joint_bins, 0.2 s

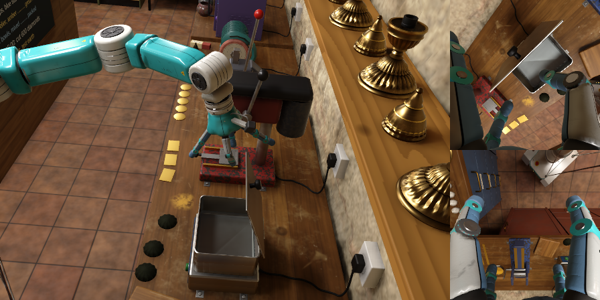R joints 100 23 -64 81 100 -101 -9, 418 15 1292, 0 0 -100, 0 100 0, 126, tips 0 -73 123, 72 0 123, 0 72 123, -72 0 123. L joints 84 82 -75 59 -91 85 -49, 528 630 1288, 22 21 -95, 71 -71 0, 54, tips 0 34 123, 95 0 110, 0 -33 123, -96 0 109. Torso joints 635. Camera 1038 58 1907, -53 57 -63, 68 73 8

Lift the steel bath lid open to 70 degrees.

128 128 128 128 128 128 128 255 128 128 128 128 128 128 128 128 128 128 128 128 131 133 124 138 130 129 134 109 128 128 128 128 128 128 128 128 128 128 128 128 128
